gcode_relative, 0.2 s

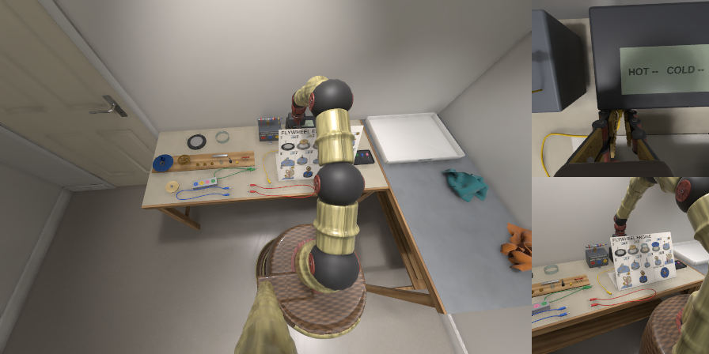R 744 -44 55, -3 0 -100, 0 -100 0, 10. Base. Camera 38 185 926, 45 -4 -89, -8 -100 0

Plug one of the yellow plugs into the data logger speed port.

G91 G1 X-7.6 Y0.0 Z-4.5 A0.0 B0.0 C0.0 S0.1
